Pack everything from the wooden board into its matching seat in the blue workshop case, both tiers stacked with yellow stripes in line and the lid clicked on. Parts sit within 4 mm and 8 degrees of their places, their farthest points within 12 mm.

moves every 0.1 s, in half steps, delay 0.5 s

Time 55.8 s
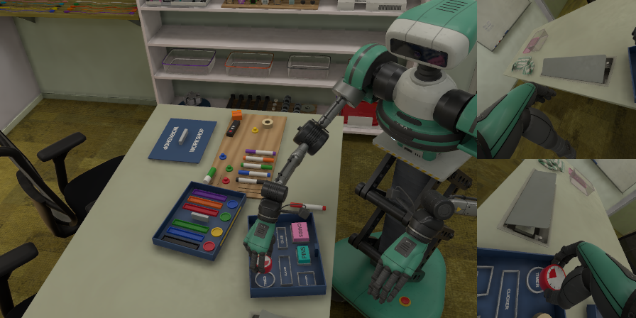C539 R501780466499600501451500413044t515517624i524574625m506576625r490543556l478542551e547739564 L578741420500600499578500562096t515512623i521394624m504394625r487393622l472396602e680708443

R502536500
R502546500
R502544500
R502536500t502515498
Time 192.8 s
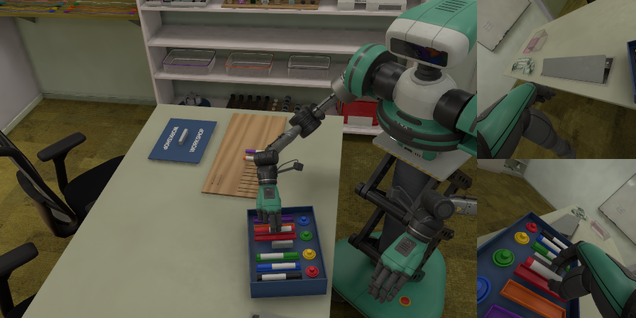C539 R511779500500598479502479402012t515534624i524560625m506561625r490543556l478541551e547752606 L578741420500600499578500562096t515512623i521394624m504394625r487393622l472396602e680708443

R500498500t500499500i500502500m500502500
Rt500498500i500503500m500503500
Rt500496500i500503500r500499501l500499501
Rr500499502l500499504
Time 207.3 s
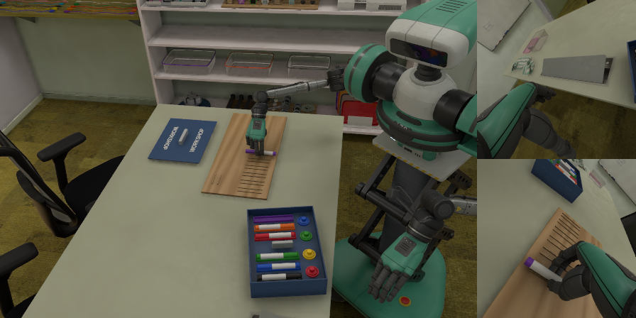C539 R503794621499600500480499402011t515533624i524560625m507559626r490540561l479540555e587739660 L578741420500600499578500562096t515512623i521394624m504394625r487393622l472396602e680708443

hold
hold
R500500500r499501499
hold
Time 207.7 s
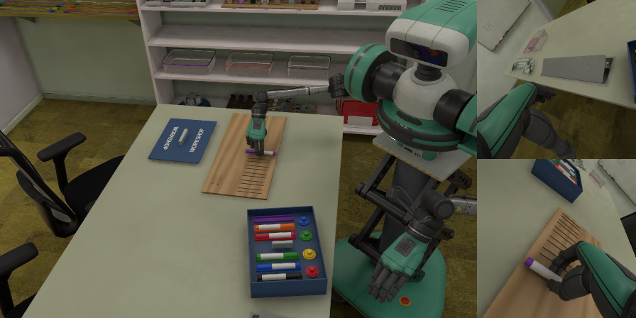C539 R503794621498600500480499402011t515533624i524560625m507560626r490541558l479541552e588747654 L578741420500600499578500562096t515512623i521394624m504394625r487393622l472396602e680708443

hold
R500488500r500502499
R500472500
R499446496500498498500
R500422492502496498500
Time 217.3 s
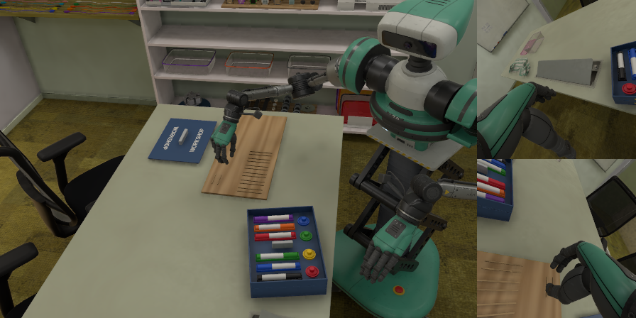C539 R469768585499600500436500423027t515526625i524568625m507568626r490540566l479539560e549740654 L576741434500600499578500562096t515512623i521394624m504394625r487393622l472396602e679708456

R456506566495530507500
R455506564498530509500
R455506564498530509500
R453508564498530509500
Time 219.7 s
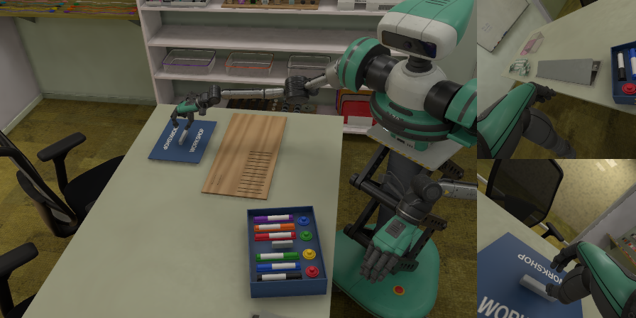C539 R421779653470595506407470519027t515526625i524568625m507568626r490540566l479539560e543740646 L576741434500600499578500562096t515512623i521394624m504394625r487393622l472396602e679708456

R500550502
R500554500502502500500t500505500i500497500m500496500
R500544500t500507500i500495500m500494500
R500528500500500500500t500507500i500495500m500494500
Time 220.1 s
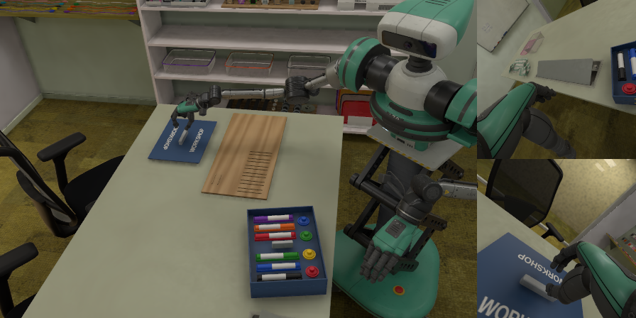C539 R421780653470595506407470519027t515526625i524568625m507568626r490540566l479539560e543740645 L576741434500600499578500562096t515512623i521394624m504394625r487393622l472396602e679708456

R502514500t500506500i500494500m500494500
Rt500501500i500495500m500494500
Rt500502499i500498499m499498499
Rt501509497i499497498m499496497r500500499l500500499
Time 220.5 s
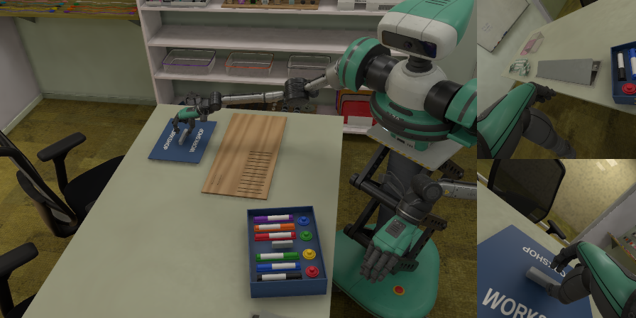C539 R421790653471595507407470519023t515528625i524566626m507566626r490540566l479539560e542741642 L576741434500600499578500562096t515512623i521394624m504394625r487393622l472396602e679708456

Rt502518494i499494498m499493496r500500497l500500497
Rt502522492i498491497m500490495
Rt502520493r500500497l501500497
Rr500500497l501501498
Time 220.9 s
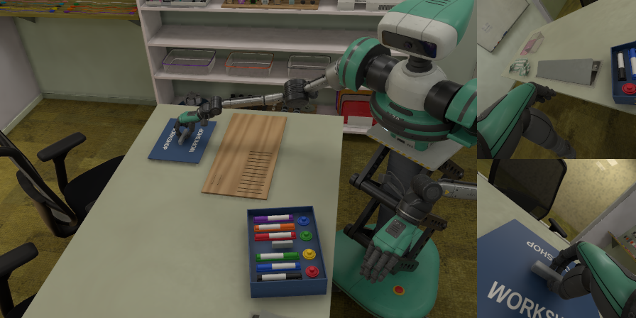C539 R421792653470595506407470519014t515532625i524561626m507560626r490540566l479539560e542741642 L576741434500600499578500562096t515512623i521394624m504394625r487393622l472396602e679708456

Rm499490496l501501498
Rr500500497l500500498
R500496500
R498480500r500501497l500500498
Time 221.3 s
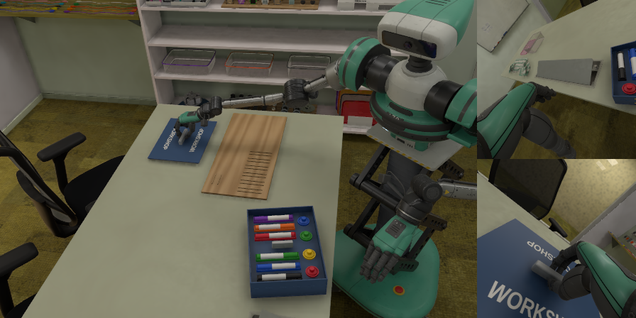C539 R421792653471595506407470519011t515535624i523561625m507561625r490540563l479539557e542741642 L576741434500600499578500562096t515512623i521394624m504394625r487393622l472396602e679708456

R498458500
R500424498
R506402491500498500500r500501498l500501498
R515392475500496500500
R528404454500496500500
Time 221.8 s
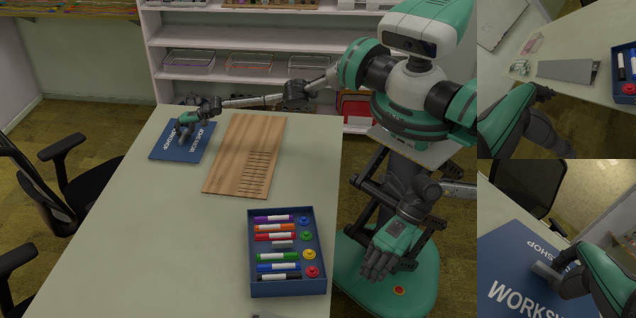C539 R421790653471595506407470519011t515535624i523561625m507560625r490541559l479540553e542741642 L576741434500600499578500562096t515512623i521394624m504394625r487393622l472396602e679708456

R542434431500496500500r499501499l500501499
R554462412500496500500
R560486401500496500500
R560494399498496500500
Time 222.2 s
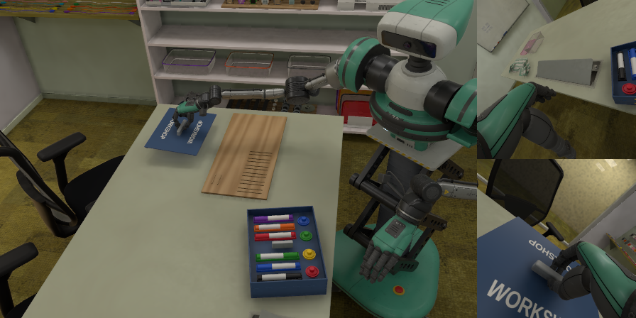C539 R422774651471595506406470518011t515535624i523561625m507560625r490542557l478541551e544740647 L576741434500600499578500562096t515512623i521394624m504394625r487393622l472396602e679708456

R560498399498496498500
R562498398500496498500
R561500396500496498500
R561500396500496498500
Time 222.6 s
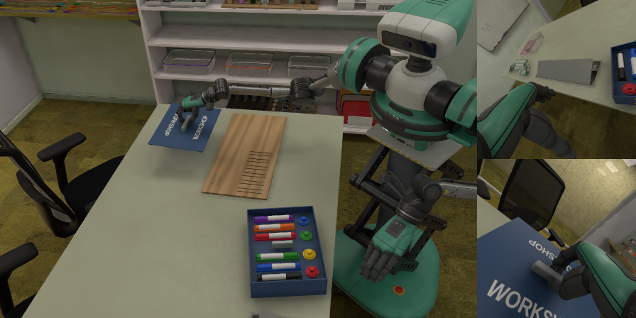C539 R434765632470595506406469515011t515535624i523560625m507560625r490543556l478542551e551746649 L576741434500600499578500562096t515512623i521394624m504394625r487393622l472396602e679708456

R559498397500496500500e511520475
R560498399500494500500e509518474
R560498401e506518468
R562498398498496498500t500519493e505520460
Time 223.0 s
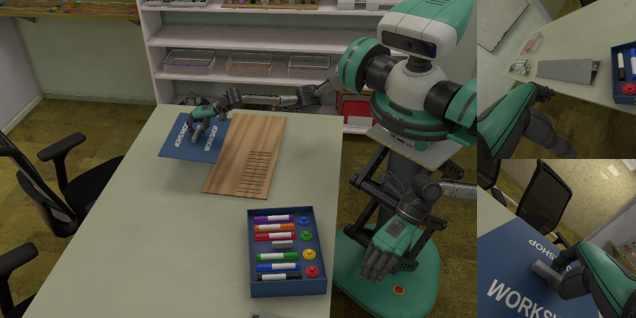C539 R444765614470595505406470513011t515535624i523560625m507560625r490543556l478542551e556752645 L576741434500600499578500562096t515512623i521394624m504394625r487393622l472396602e679708456

R560496399498496498500e502518457
R560498399500496500500e501516453
R560496399500496500500
R560498401500496500500
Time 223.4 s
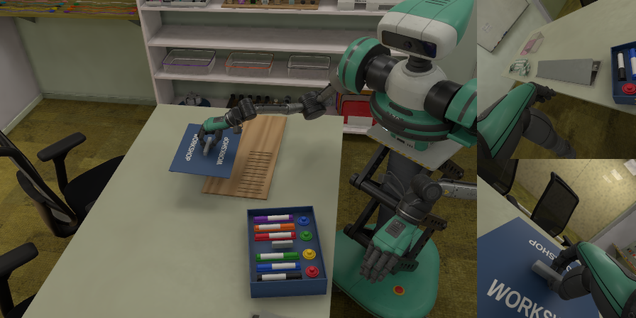C539 R457765593470595504405470510011t515535624i523560625m507560625r490543556l478542551e558756639 L576741434500600499578500562096t515512623i521394624m504394625r487393622l472396602e679708456

R560498401500494498500
R560498401
R560496399500496500500
R562498398500496500500e502504436
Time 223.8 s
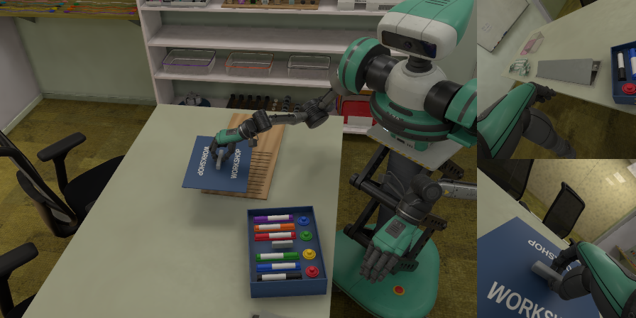C539 R471765569470595503405470508010t515535624i523560625m507560625r490543556l478542551e558760629 L576741434500600499578500562096t515512623i521394624m504394625r487393622l472396602e679708456

R562498400498496500500
R561498403500496500500
R560496401500494498500e498488435
R560496399e488480439
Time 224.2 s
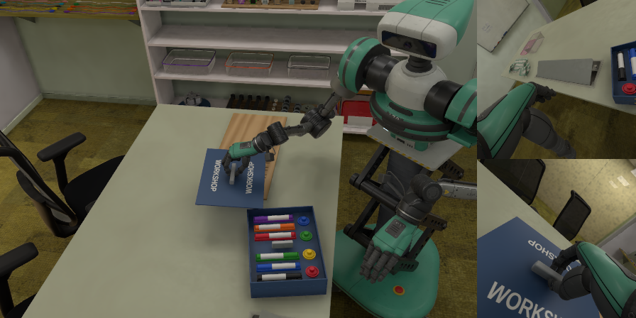C539 R483765548470595503405470505010t515535624i523560625m507560625r490543556l478542551e559762616 L576741434500600499578500562096t515512623i521394624m504394625r487393622l472396602e679708456

R560498401498496500500e497482433
R560498401500496500500e512484426
R562498400500494500500e520482423
R560496401e520476425
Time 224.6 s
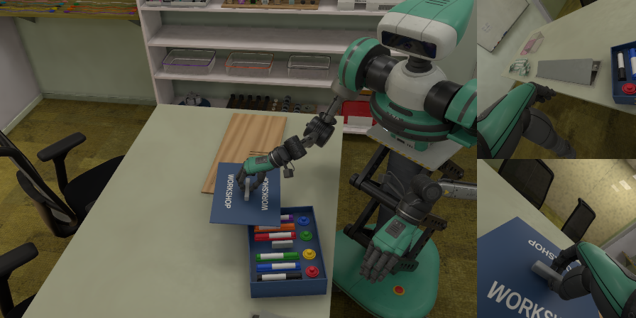C539 R494765530470595502405470503010t515535624i523560625m507560625r490543556l478542551e560762602 L576741434500600499578500562096t515512623i521394624m504394625r487393622l472396602e679708456

R559504405498496498500e505466434
R555508414498496498500e489458443
R539518439e483466465
R522526467500498500500e486480482
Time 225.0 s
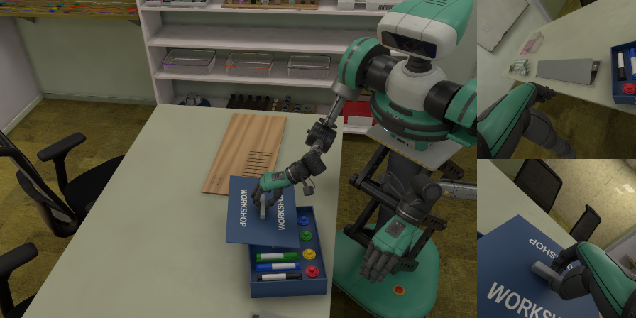C539 R506765509470595501405470500010t514535624i523560625m507560625r490543556l478542551e561758587 L576741434500600499578500562096t515512623i521394624m504394625r487393622l472396602e679708456

R508518488e491492496
R502506498
hold
hold
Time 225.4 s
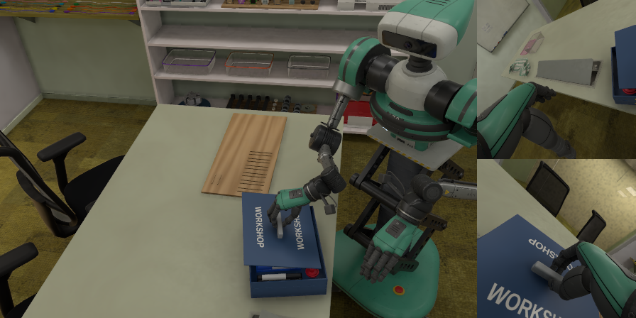C539 R517768491470595500405470498010t514535624i523560625m507560625r490543556l478542551e560750575 L576741434500600499578500562096t515512623i521394624m504394625r487393622l472396602e679708456

R500502500500500490500e490494500
R500508500500500482500e482486500
R498512500500500480500e482486500
R498510500501500484500e487488498
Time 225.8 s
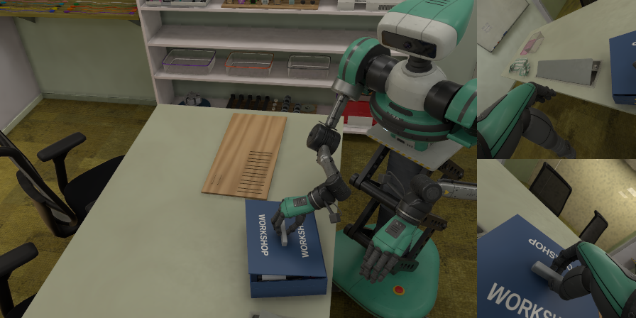C539 R518770490470595500405470498010t514535624i523560625m507560625r490543556l478542551e559749575 L576741434500600499578500562096t515512623i521394624m504394625r487393622l472396602e679708456

R500510502500500490500e490492500
R500510502e492494502
R500512502t503519493i500492498e496498503
R500512500e500502500
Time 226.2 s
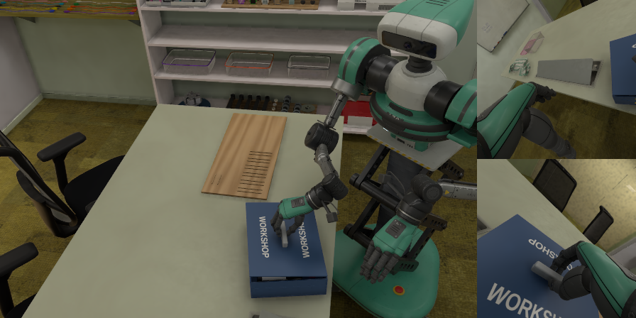C539 R518772490480598500402480497010t514535624i523560625m507560625r490543556l478542551e557747574 L576741434500600499578500562096t515512623i521394624m504394625r487393622l472396602e679708456

R500514500
R500516500
R500520502
R500526502
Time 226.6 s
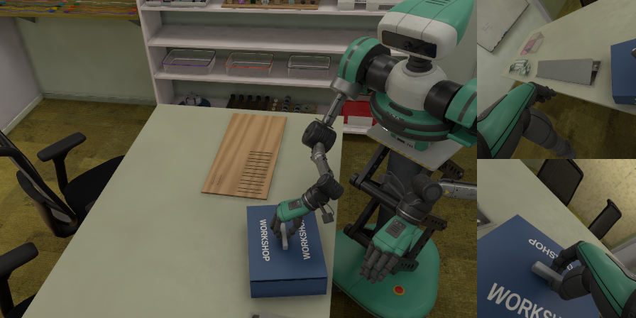C539 R518774490484599500401484497010t514535624i523560625m507560625r490543556l478542551e555746575 L576741434500600499578500562096t515512623i521394624m504394625r487393622l472396602e679708456

R500532502
R500536502
R498534500
hold
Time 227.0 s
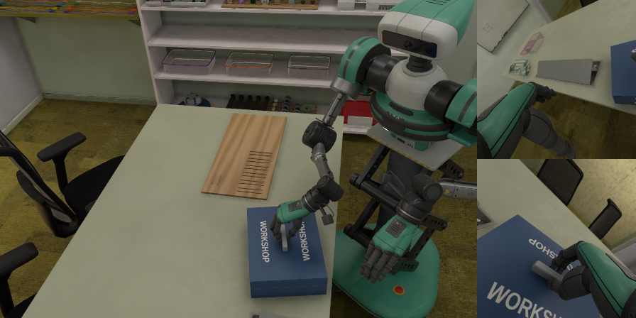C539 R518776490483599499401483498010t515535624i524560625m507560625r490543556l478542551e555747575 L576741434500600499578500562096t515512623i521394624m504394625r487393622l472396602e679708456

hold
hold
R496522503 L495502497
R496510503
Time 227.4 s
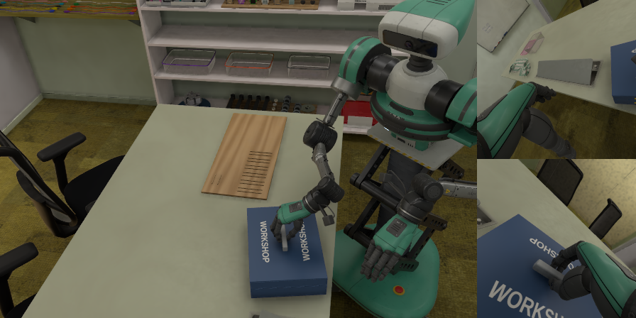C539 R518777489483599499401483498009t514537623i524561626m507561625r490543556l478542551e556747575 L576741434500600499578501562096t515512623i521394624m504394625r487393622l472396602e679708456

R496500501
R498492500
R498488500
R498486500
R500484500
R500484502
